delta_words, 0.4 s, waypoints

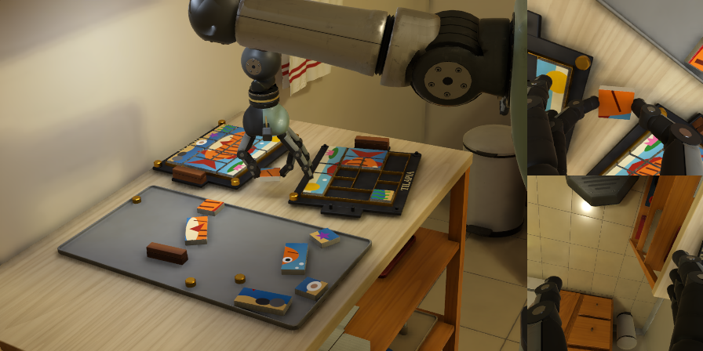R 490 575 1383, 0 100 0, -97 0 25, 126, tips 0 -75 145, 23 74 147, 0 74 147, -23 74 147. L -29 721 1462, 2 100 0, -100 2 4, 36, tips 0 28 144, 23 -79 145, 0 -26 146, -23 -79 144. Base. Camera 1632, -3 45 89, 100 6 0

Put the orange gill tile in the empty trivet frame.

R right 0 tipaway 0 L right 59 away 6 ccw 27 close 15t500492498i500499500m500511497r500500500
